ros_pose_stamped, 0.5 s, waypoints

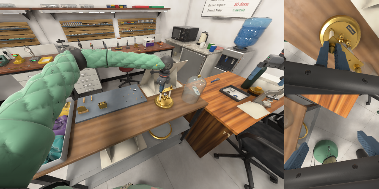R 618 -624 322, 1 0 -100, -40 -91 0, 110. L 718 -107 152, 0 0 -100, 85 -52 0, 14. Base. Head 4 41. Camera 147 0 601, 75 5 -66, 7 -100 0
right_pose: {position: {x: 0.6179, y: -0.6239, z: 0.3215}, orientation: {x: -0.978, y: 0.206, z: -0.003, w: 0.000}}
right_gripper: {position: 0.1100}
left_pose: {position: {x: 0.7175, y: -0.1066, z: 0.1519}, orientation: {x: -0.872, y: -0.489, z: -0.001, w: 0.001}}
left_gripper: {position: 0.0143}
base: {forward: 0.0000, left: 0.0000, turn_left: 0.000}
head: {pan: 0.068, tilt: 0.715}

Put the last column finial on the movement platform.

right_pose: {position: {x: 0.6176, y: -0.6240, z: 0.3217}, orientation: {x: -0.978, y: 0.206, z: -0.003, w: 0.001}}
left_pose: {position: {x: 0.7168, y: -0.1067, z: 0.1512}, orientation: {x: -0.999, y: 0.034, z: -0.002, w: 0.000}}
left_gripper: {position: 0.0082}
